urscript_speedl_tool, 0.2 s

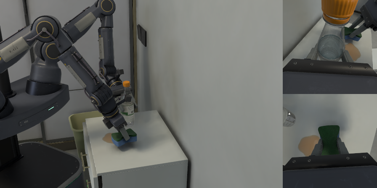R -80 758 1264, 35 91 20, 50 0 -87, 40. L -64 715 1432, 47 50 -73, -84 0 -54, 59. Camera 1291, 0 41 91, 100 1 0

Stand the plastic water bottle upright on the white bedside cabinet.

speedl(in_tool([0.000, 0.000, 0.000, 0.00, 0.00, 0.00]), a=5) # right
rq_move(167) # right
speedl(in_tool([0.096, -0.044, -0.048, 0.00, 0.00, 0.00]), a=5) # left
rq_move(133) # left
